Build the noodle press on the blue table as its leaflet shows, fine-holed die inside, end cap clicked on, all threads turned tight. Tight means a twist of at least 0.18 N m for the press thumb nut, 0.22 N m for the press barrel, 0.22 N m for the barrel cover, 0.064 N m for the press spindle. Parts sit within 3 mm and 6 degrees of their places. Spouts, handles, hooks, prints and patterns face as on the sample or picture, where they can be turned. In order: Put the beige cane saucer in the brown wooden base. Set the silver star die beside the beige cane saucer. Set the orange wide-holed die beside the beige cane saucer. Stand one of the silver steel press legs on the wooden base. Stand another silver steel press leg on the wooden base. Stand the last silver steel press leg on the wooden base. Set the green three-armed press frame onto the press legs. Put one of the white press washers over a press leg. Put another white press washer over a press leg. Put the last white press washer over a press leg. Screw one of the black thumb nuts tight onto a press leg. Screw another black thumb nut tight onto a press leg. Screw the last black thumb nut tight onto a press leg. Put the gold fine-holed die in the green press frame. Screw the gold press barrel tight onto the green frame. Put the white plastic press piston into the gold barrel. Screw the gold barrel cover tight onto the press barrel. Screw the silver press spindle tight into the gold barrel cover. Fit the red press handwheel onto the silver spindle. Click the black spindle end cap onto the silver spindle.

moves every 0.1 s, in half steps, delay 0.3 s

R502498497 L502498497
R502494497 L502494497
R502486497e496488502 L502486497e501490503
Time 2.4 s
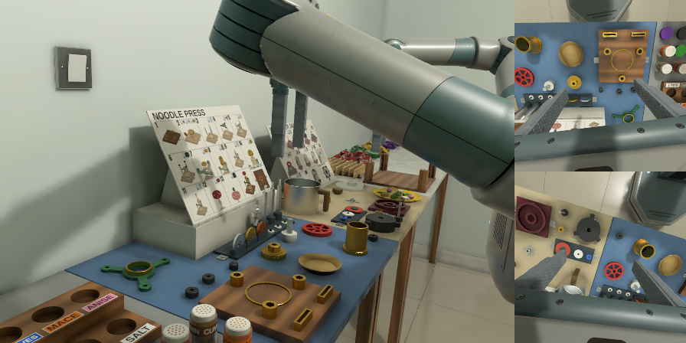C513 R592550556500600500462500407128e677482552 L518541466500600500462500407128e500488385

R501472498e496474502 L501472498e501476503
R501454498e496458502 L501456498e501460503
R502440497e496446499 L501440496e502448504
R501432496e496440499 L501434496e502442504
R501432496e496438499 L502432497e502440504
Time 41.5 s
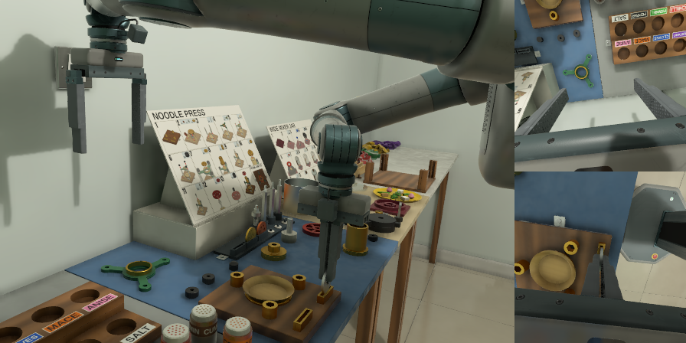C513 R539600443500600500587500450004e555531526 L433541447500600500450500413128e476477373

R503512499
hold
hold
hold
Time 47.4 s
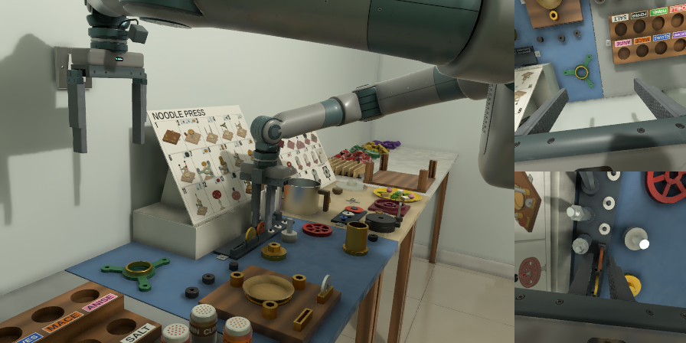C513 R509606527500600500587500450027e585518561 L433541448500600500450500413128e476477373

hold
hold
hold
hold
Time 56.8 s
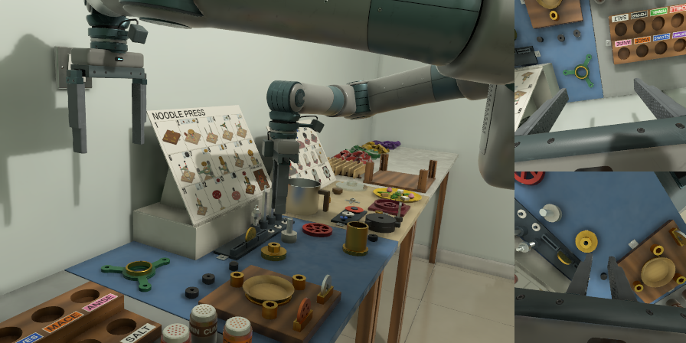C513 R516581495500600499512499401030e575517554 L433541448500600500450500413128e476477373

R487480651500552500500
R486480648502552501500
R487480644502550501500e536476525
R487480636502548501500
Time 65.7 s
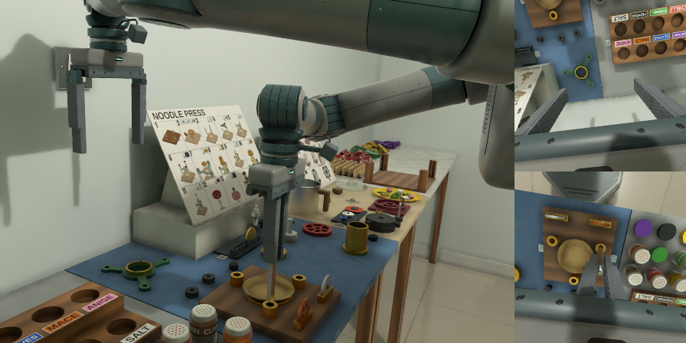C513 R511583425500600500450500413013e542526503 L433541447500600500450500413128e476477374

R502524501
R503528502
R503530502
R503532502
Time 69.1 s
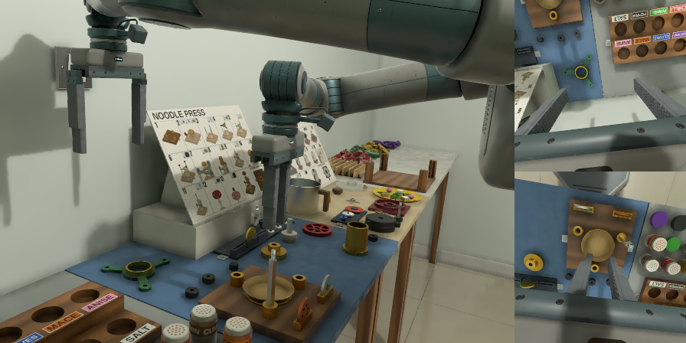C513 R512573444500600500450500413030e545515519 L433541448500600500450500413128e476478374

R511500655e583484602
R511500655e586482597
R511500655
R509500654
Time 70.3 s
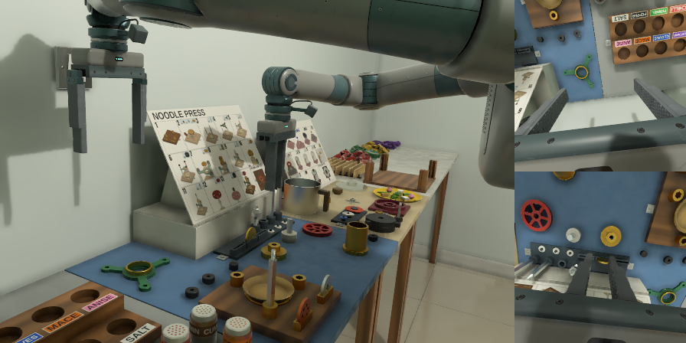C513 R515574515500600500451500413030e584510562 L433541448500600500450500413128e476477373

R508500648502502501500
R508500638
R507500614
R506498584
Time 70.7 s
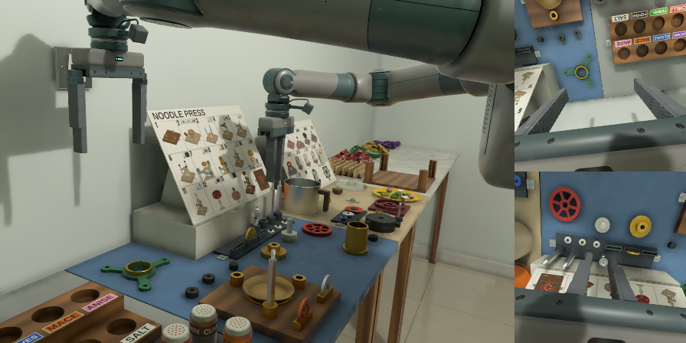C513 R516574539500600499451500413030e595507568 L433541448500600500450500413128e476477373

R505498549
hold
hold
hold
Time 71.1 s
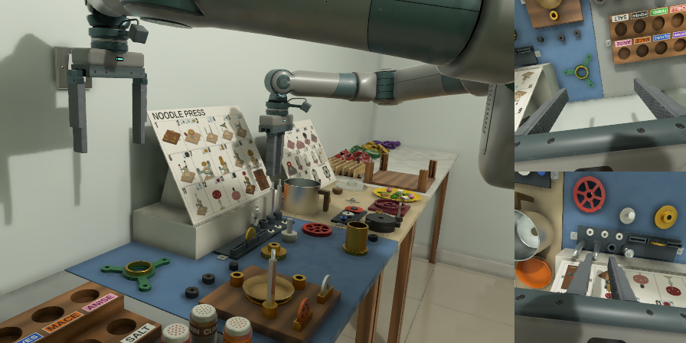C513 R516575557500600499450499414030e600506571 L433540448500600500450500413128e476477373

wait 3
R501498496
R499498494
hold
hold
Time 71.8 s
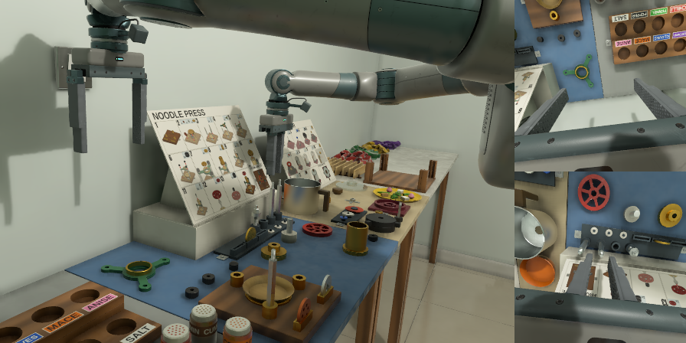C513 R517575559500600500450500414030e601506571 L433540448500600500450500413128e476477373

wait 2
R501504498
R502512497
R502530497
R502546497e490518493
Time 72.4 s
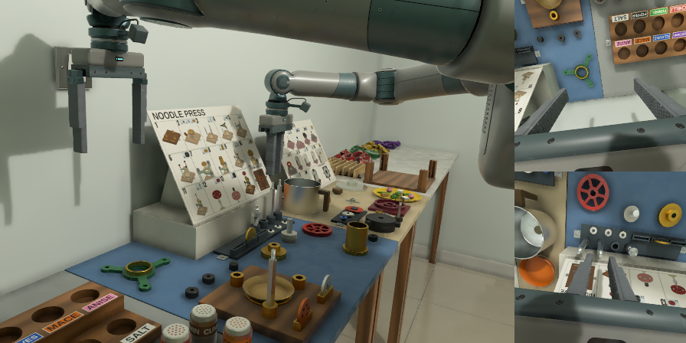C513 R516575558500600500450500414030e601506571 L433541448500600500450500413128e476477373

R502558497
R504564498
R502564497
R502562497
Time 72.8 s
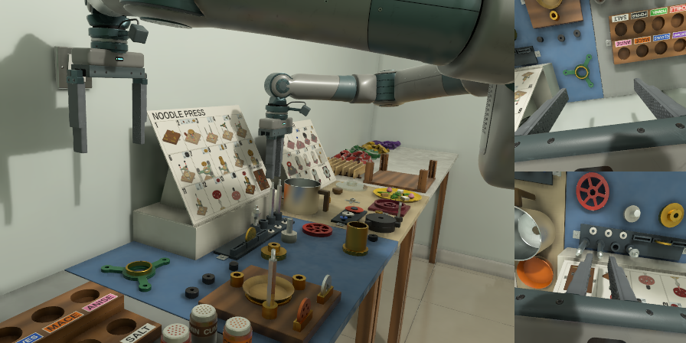C513 R516578558500600500450500414030e601508571 L433540448500600500450500413128e476477373

R501552498
R501536498
R502522497
hold
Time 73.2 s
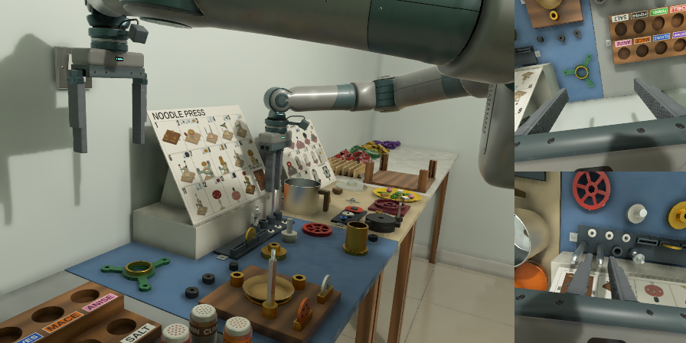C513 R516588558500600500450500414030e601512570 L433541448500600500450500413128e476477373

hold
R503498499500500500470
hold
hold
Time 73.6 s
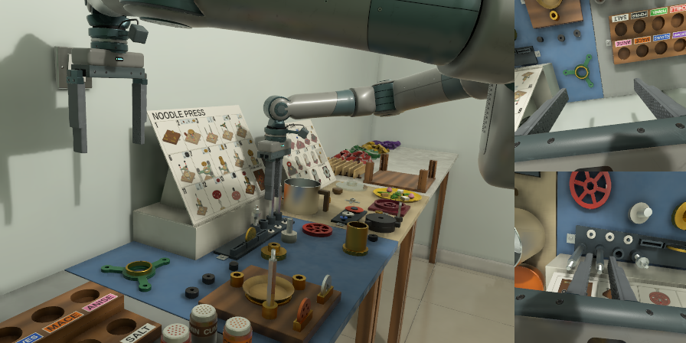C513 R516593558500600500450500414030e601515569 L433541448500600500450500413128e476477373

hold
hold
hold
R501486498
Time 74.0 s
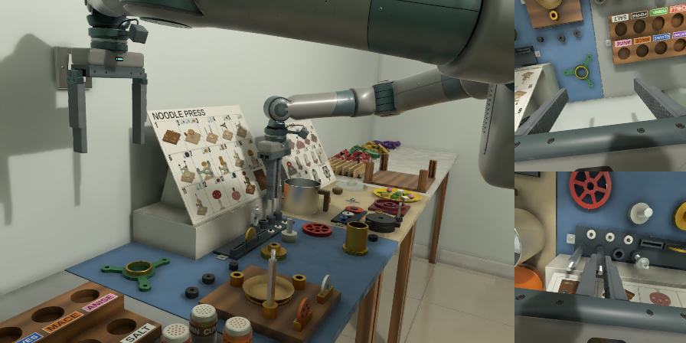C513 R516594558500600500450500414013e601515569 L433541448500600500450500413128e476477373

R501470496
R500448490
R500432478
R501434445e487474501
R501448409e473484494
R501468377e463494487
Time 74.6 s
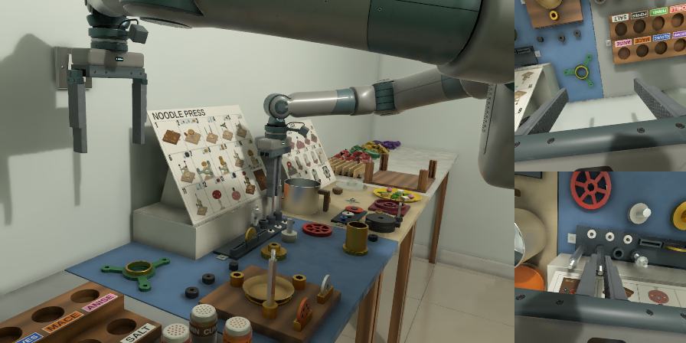C513 R517592558500600500450500414013e601514570 L433541448500600500450500413128e476477373

R502482359
R501490349
R502492344
R502494344
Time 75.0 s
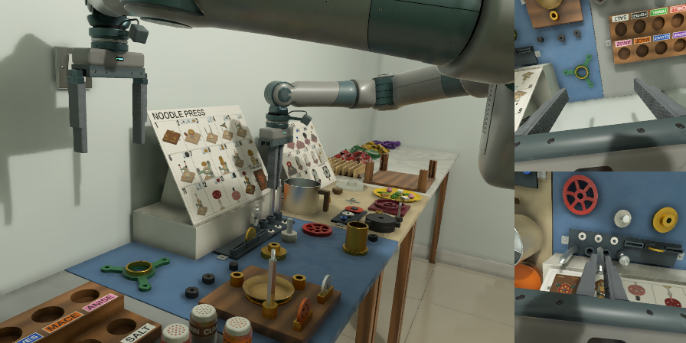C513 R516582547500600500450500414013e599510570 L433540448500600500450500413128e476477373

R499494345
R492494345e417514448
R483494348
R471494350
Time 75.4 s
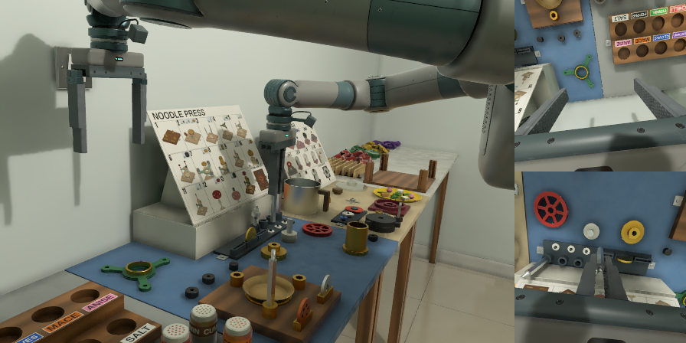C513 R516581524500600500450500414013e591513566 L433541448500600500450500413128e476478373

R460496352
R452496354
R446498355
R443496357
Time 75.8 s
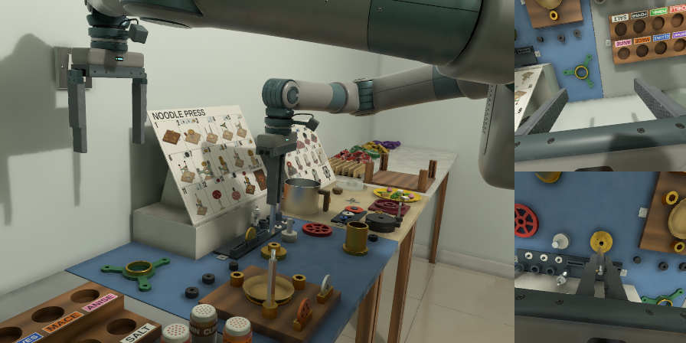C513 R514581501500600500450500414013e578515557 L433540448500600500450500413128e476477373

R443498357
R444496362e414502388
R446498369e421498388
R457496393
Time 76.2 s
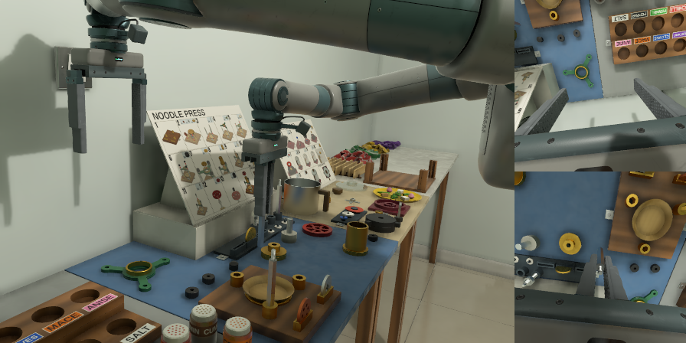C513 R506581479501600500450500414013e562517542 L433541448500600500450500413128e476477373

R469496421
R483496454
hold
hold
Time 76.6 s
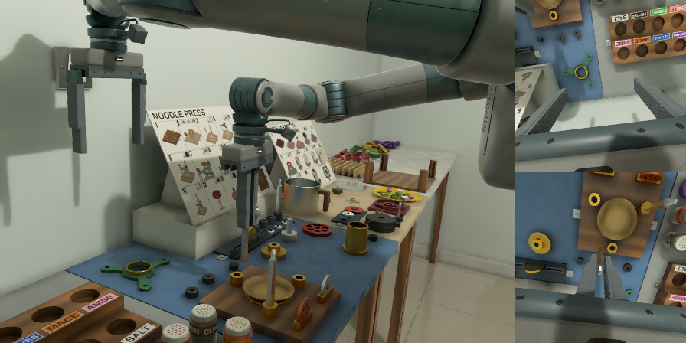C513 R497581458501600500450501414013e549517525 L433541447500600500450500413128e476477373

hold
hold
hold
hold
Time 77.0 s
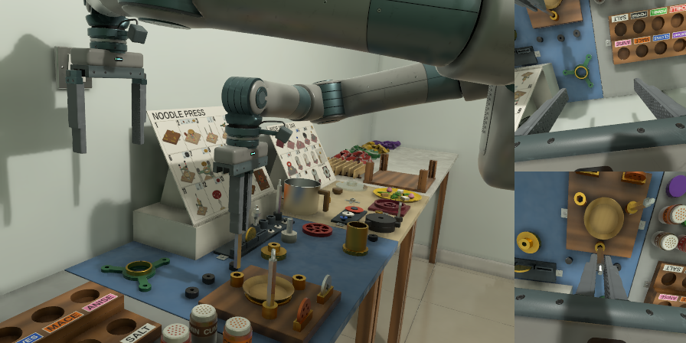C513 R495581453500600500450500414013e546517520 L433541447500600500450500413128e476477373

hold
R505498503
hold
hold
hold
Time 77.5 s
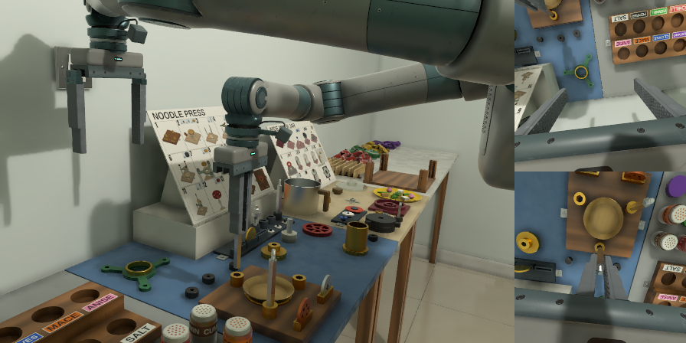C513 R495581452500600500450500414013e546517520 L433541447500600500450500413128e476477373

hold
R504502501
R504508501
R503512502
R503512502
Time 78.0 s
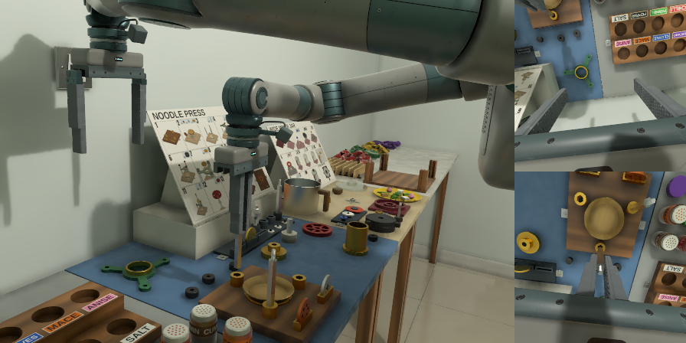C513 R495581453500600500450500414013e546517520 L433541447500600500450500413128e476478373

R503512502
R503514499
R503518499
R503520499
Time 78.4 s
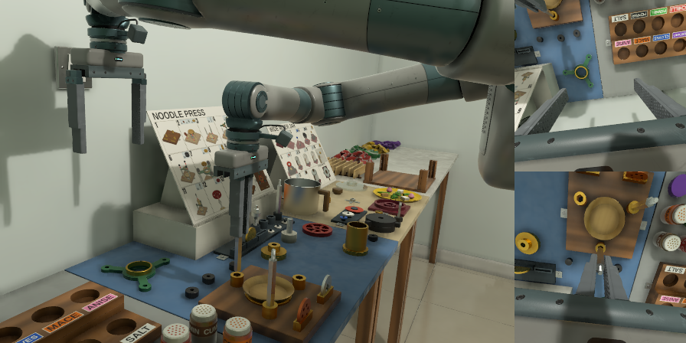C513 R495583453500600500450500414013e547519520 L433541447500600500450500413128e476478373

R502524501
R502524501
R503528502
R503530502
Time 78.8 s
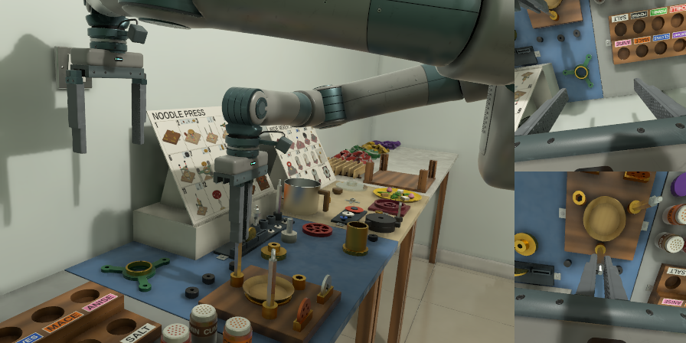C513 R495586453500600500450500414013e547520520 L433541447500600500450500413128e476478373

R503530502
R503528502
hold
hold
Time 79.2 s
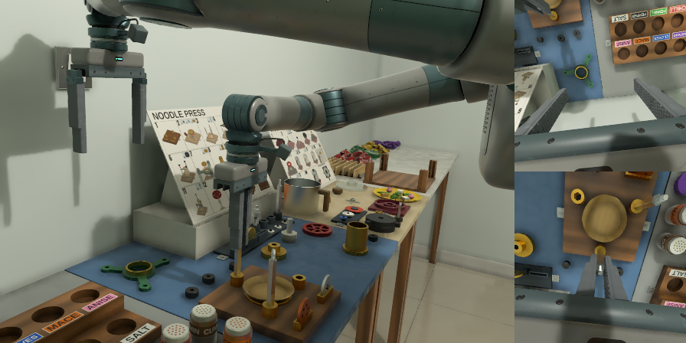C513 R495589453500600500450500413013e548522520 L433541447500600500450500413128e476478373

hold
hold
R503508502
R503504502500500500517
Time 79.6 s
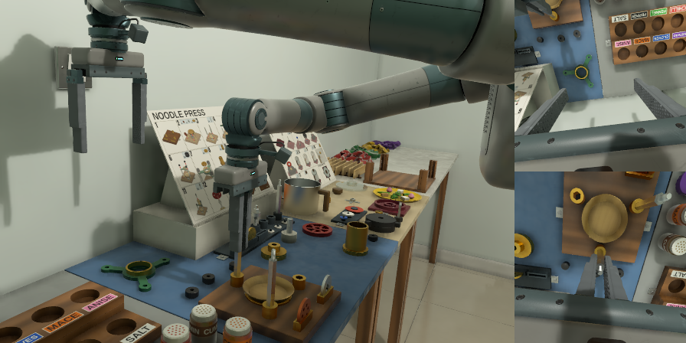C513 R495591453500600500450500413013e548523519 L433540447500600500450500413128e476478374

R503502502
hold
hold
hold
hold
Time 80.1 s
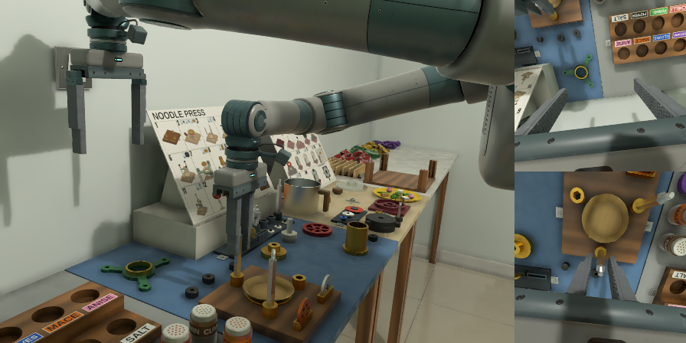C513 R495592453500600500450500413030e548524519 L433541448500600500450500413128e476478374

hold
hold
R502488501
R503474499
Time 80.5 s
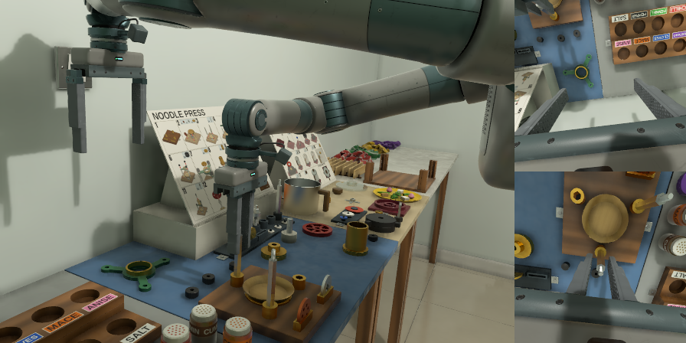C513 R495591453500600500450500413030e548524519 L433540447500600500450500413128e476477373

R503448499
R503428502e490458508
R504414508
R508412520
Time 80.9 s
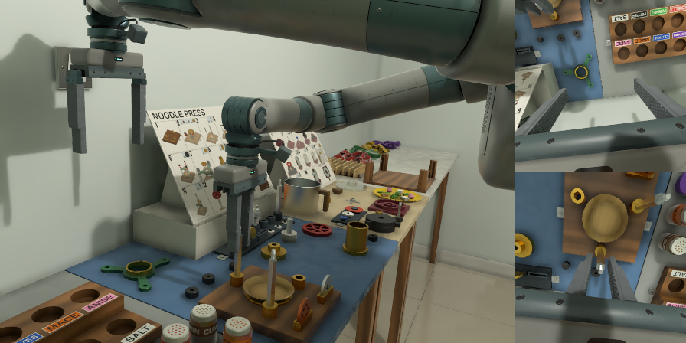C513 R495589453500600500450500413030e548523520 L433541447500600500450500413128e476478373

R517426550
R523446583
R531466615
R534480635
